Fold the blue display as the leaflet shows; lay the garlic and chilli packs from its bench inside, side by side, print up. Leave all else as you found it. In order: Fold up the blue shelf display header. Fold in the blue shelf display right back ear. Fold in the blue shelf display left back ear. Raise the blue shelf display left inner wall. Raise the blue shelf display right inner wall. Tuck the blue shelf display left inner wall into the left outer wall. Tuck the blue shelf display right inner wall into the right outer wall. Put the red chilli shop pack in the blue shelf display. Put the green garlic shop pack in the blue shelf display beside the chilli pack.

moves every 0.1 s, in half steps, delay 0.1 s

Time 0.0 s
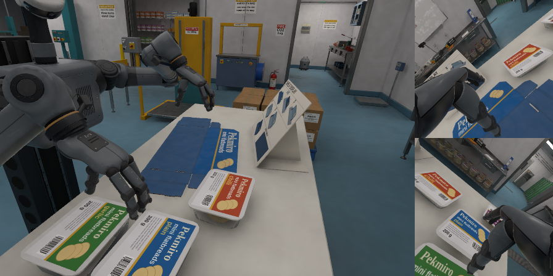C524 R461572341501600500596499472096t517487622i529606624m506607625r482607621e367579330 L490562453499600500404499529096t517513622i529394623m506393625r482393621e455553542

hold
R500496500 L500496500
R500486500e500486500 L500484500e500486500
R500470500e498470501 L500470500e500470500
R498458501e500458500 L498458501e500458500
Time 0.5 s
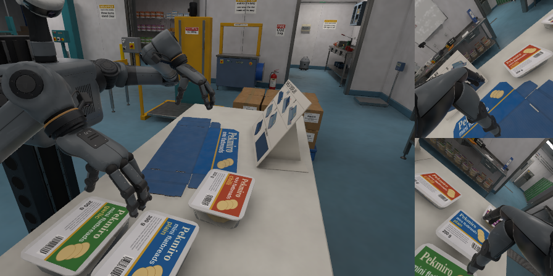C524 R461570341501600500596499472096t517487622i529606624m506607625r482607621e367578330 L490559453499600500404499529096t517513622i529394623m506393625r482393621e455552542

R498448501e504454498 L498448501e502454499
R500448500e504454498 L500448500e503454496
R500452500e502454499 L500452500e502456499
R500458500e500458500 L500460500e500458500
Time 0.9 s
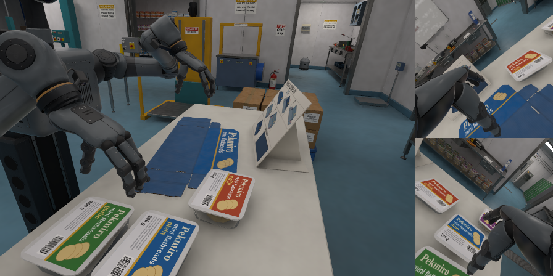C524 R461558341500600500596500472096t517487622i529606624m506607625r482607621e368566330 L490547453499600500404499529096t517513622i529394623m506393625r482393621e456540542

R500460500e500460500 L500460500e498458501
R500460500e500460500 L500458500e500458500
R500462500e498460501 L500462500e500462500
R500458500e500458500 L500460500e500460500
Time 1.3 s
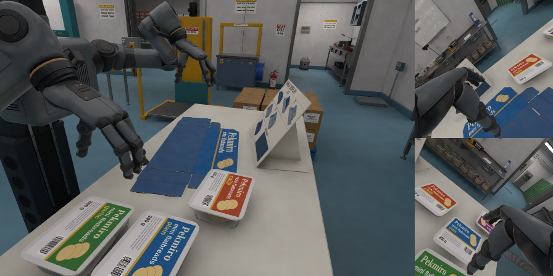C524 R461550341501600500596500472096t517487622i529606624m506607625r482607621e368559330 L490539453499600500404499529096t517513622i529394623m506393625r482393621e456533542

R500460500e500460500 L500460500e498458501
R500464500e496462502 L498464501e499462503
R500476500e493470504 L498476501e497470504
hold
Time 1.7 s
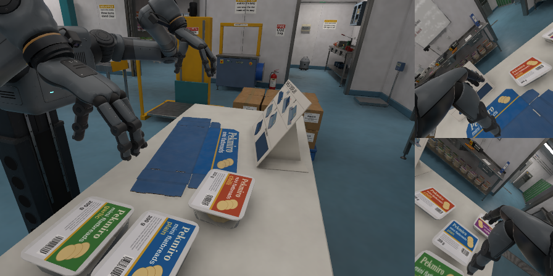C524 R461542341501600500596499472096t517487622i529606623m506607625r482607621e367549330 L490531453499600500404499529096t517513622i529394623m506393625r482393621e455523542

hold
R500500500
hold
hold
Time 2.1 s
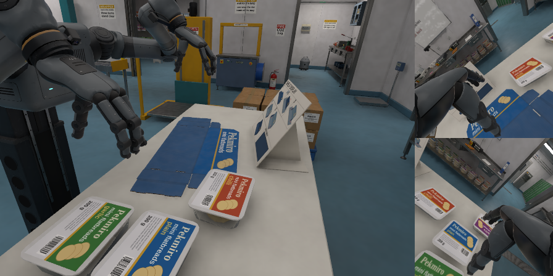C524 R461542341501600500596500472096t517487622i529606623m506607625r482607621e367549330 L490531453499600500404499529096t517513622i529394623m506393625r482393621e455523542

R506510519500492500500 L504516503500508500500
R516524539500480500500 L512536505500520500500
R526538561500470500500 L519556510500530500500
R531548574500464500500 L523570513499536498500
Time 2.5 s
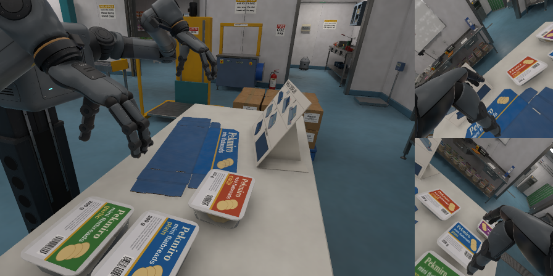C524 R464547348500600500599500485096t517487622i529606623m506607625r482607621e368550331 L492538454499600501409499542096t517513622i529394623m506393625r482393621e451526546

R535554581500460500500 L523578513499538498500
R535554581500460500500 L522578511500540500500
R534552579500460500500 L524576510500540500500
R532550576502462499500 L524574510499538498500
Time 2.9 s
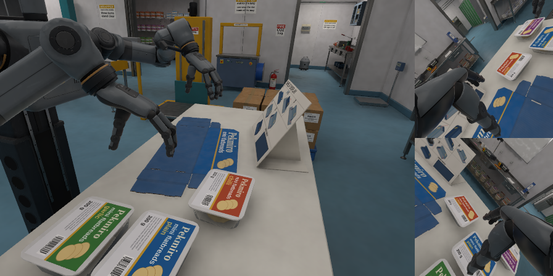C524 R471558366500600499599500514096t517487622i529606623m506607625r482607621e374554334 L497555457500600501425499567096t517513622i529394623m506393625r482393621e444532552

R527540563502468499500 L518562508499530498500
R520528546502478499500 L513544507500522500500
R508516523500488500500 L504522503
R501504506 L500506500
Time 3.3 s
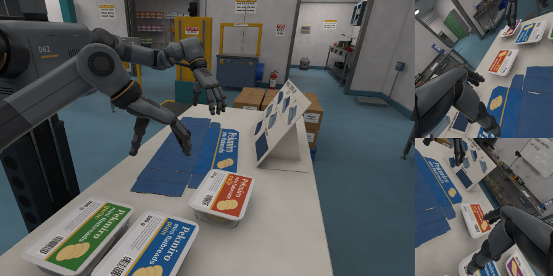C524 R476565376500600500595501532096t517487622i529606623m506607625r482607621e379556336 L500565458500600500438500578096t517513622i529394623m506393625r482393621e442535554

hold
hold
hold
B498500494
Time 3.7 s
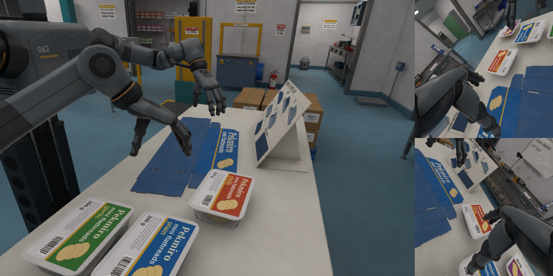C524 R476565376500600500595500532096t517487622i529606623m506607625r482607621e379556336 L500565458500600500437500578096t517513622i529394623m506393625r482393621e441535554

B494500482
B489500468
R494498497 L495496496500502500500 B485501456
B481501446
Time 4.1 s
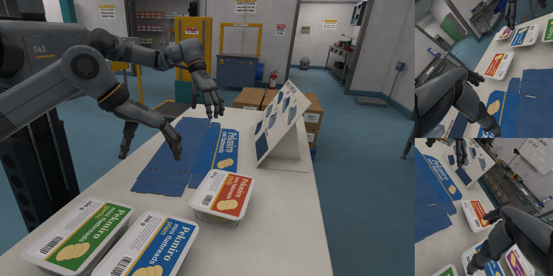C524 R468565370499600500597501526096t517487622i529606623m506607625r482607621e371556336 L497565450500600500443500582096t517513622i529394623m506393625r482393621e444535551

L496498497 B478501438
B475502431
R498498501 B474502426
B473502424
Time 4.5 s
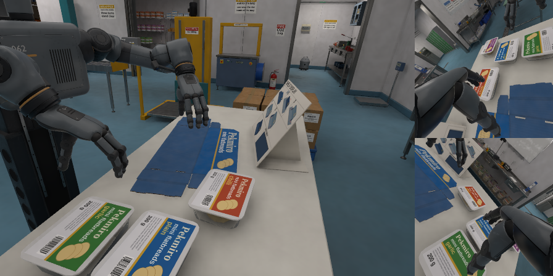C524 R436565352500600500600500504096t517487622i529606623m506607625r482607621e331556342 L482565423500600500463500593096t517513622i529394623m506393625r482393621e453535532

L497498499 B473502425
R498500501 B474502426
R501500502500502500500 B475502430
B477502436
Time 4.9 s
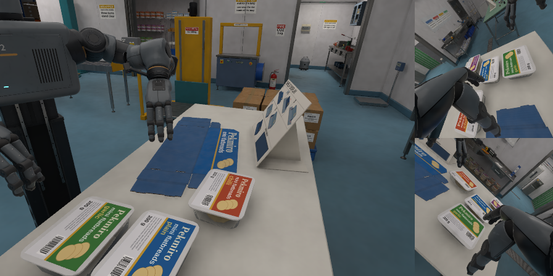C524 R400565342500600500598500481096t517487622i529606623m506607625r482607621e296556356 L461565401500600500485500599096t517513622i529394623m506393625r482393621e458536513

R501500502500500500500 B480501445
B483501454
R504500500 L503502501 B487501464
L504502503 B491501475
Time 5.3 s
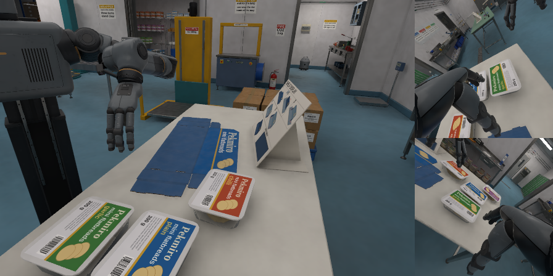C524 R376565340500600500594500466096t517487622i529606623m506607625r482607621e275556369 L445565390500600500499500600096t517513622i529394623m506393625r482393621e458536501

R504500500 B495500489
L504500500 B496500500
B489500508
B478500516
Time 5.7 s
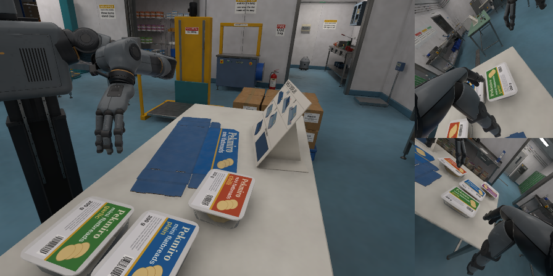C524 R373565341500600500594500465096t517487622i529606623m506607625r482607621e272556371 L443565389500600500501500600096t517513622i529394623m506393625r482393621e458535500

R497496506 B468500524
R495494512 L493494513 B459499531
B450498537
R500498504 B443498541
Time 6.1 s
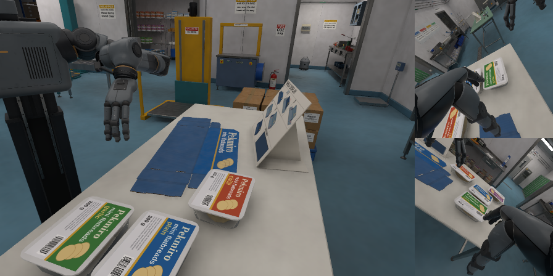C524 R374565357500600500596500472096t517487622i529606623m506607625r482607621e271556378 L440565410500600500494500600096t517513622i529394623m506393625r482393621e448535518

R501498502500498500500 L499498503 B439498543
B435497545
B432497548
B432497547
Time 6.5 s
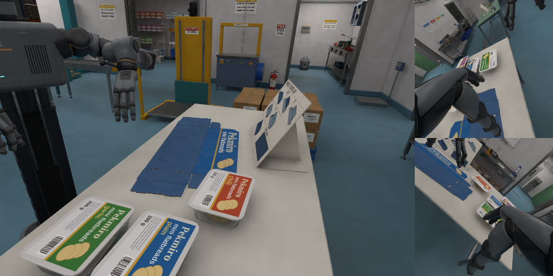C524 R372565385500600500599500485096t517487622i529606623m506607625r482607621e268556392 L431565446500600500481500598096t517513622i529394623m506393625r482393621e426535554

B433497545
L501500497500498500500 B436497544
B441497540
L499500498500500500500 B448498535
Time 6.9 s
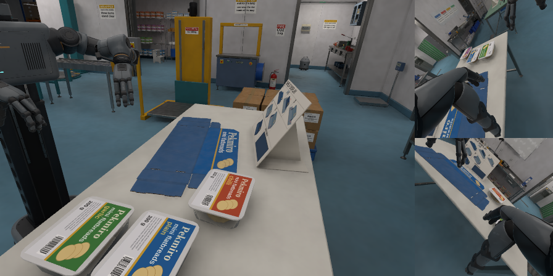C524 R365565417500600500600500501096t517487622i529606623m506607625r482607621e261556409 L414565487500600500465500594096t517513622i529394623m506393625r482393621e389535596

B455498529
L503502496 B464499523
R502502495 B473499517
L503504494 B484499509
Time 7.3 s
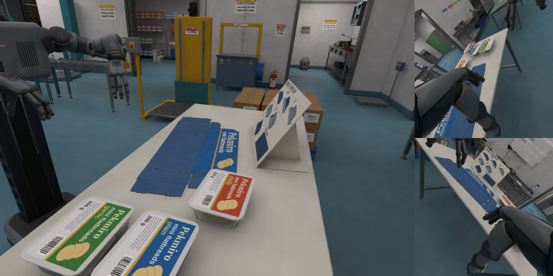C524 R359565433500600500600500508096t517487622i529606623m506607625r482607621e256556417 L403565506500600500459500591096t517513622i529394623m506393625r482393621e369535613

B495499504
R504504495 B505499503
B515499509
B526500517
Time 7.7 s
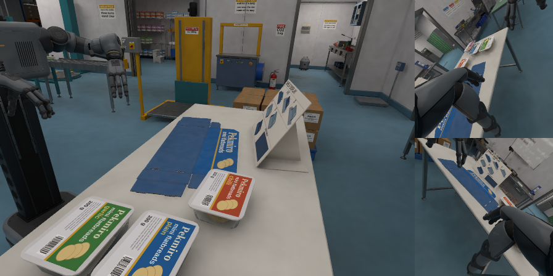C524 R360565433500600500600500509096t517487622i529606623m506607625r482607621e256556417 L403565507500600500458500591096t517513622i529394623m506393625r482393621e368535614

B535500525
R507502501 L507502501 B543501530
B551501534
B558502537
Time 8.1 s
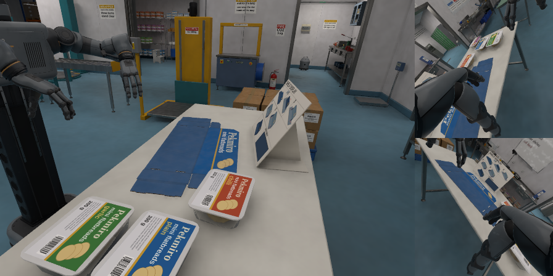C524 R385565432500600500599500517096t517487622i529606623m506607625r482607621e284556408 L422565509500600500451500587096t517513622i529394623m506393625r482393621e379535613

R504502500 B562502539
L503502501 B566503541
B567503542
B567503542
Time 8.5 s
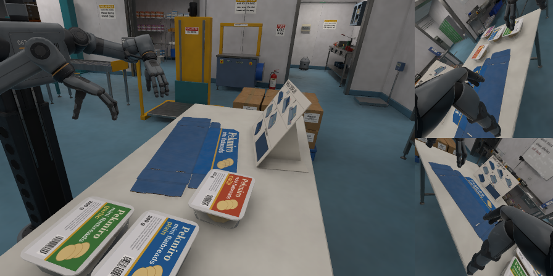C524 R417565434500600500596500527096t517487622i529606623m506607625r482607621e313556400 L446565514500600500442500581096t517513622i529394623m506393625r482393621e390535613

B567503540
B564503538
B559502535
B553502531
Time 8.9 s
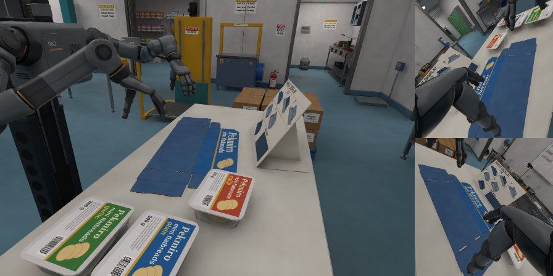C524 R458565441499600500592501540096t517487622i529606623m506607625r482607621e364556394 L476565524500600500432500573096t517513622i529394623m506393625r482393621e409535615

B547502527
B538501523
B530501516
R492498498 L495496498 B520501510
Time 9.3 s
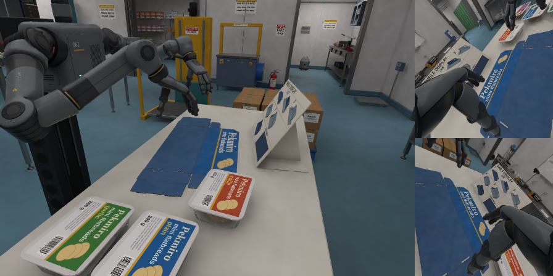C524 R480565448499600500589501546096t517487622i529606623m506607625r482607621e390556393 L491565532500600500426500568096t517513622i529394623m506393625r482393621e418535617

R494498497 B510501505
hold
L493496499
hold
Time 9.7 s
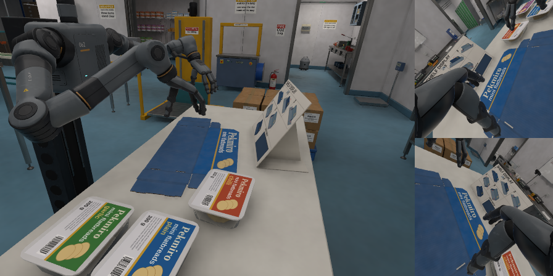C524 R482565448500600500588500547096t517487622i529606623m506607625r482607621e393556393 L493565532500600500426500567096t517513622i529394623m506393625r482393621e420535617

hold
hold
B500500500
Lm500510501r500504501
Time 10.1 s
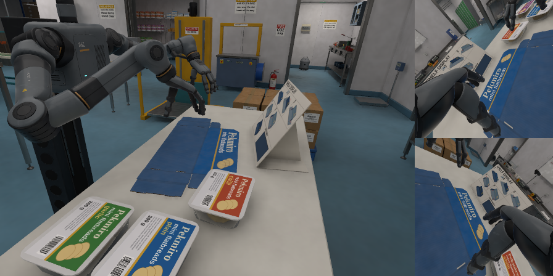C524 R482565448500600500588500547096t517487622i529606623m506607625r482607621e393556393 L493565532500600500426500567096t517513622i529394623m506393625r482393621e420535617

Lm500534493r502523499
Li500501500m500555472r505557482
Lm500551457r505560457
Lm500529461r503541451
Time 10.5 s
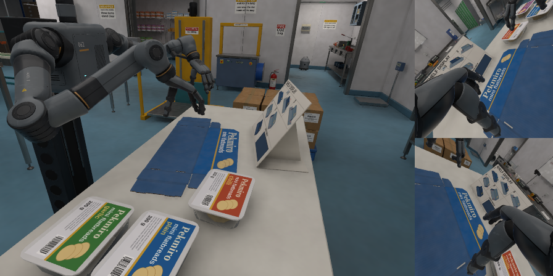C524 R482565448500600500588500547096t517487622i529606623m506607625r482607621e393556393 L493565532500600500426500567080t517513622i529395624m506438609r486434614e420535617

hold
Lm500503492
Lm500501495r500501494
Lm500500496r500499495
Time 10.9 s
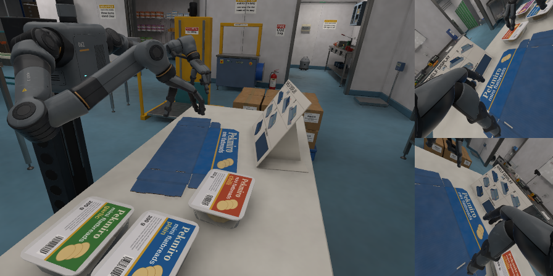C524 R482565448500600500588500547096t517487622i529606623m506607625r482607621e393556393 L493565532500600500426500567071t517513622i529395624m506457578r487460571e420535617

Rm500490501r500497501 Lr500499496
Rm500466493r502477499
Ri500499500m500445472r505443481
Rm500449457r505439456
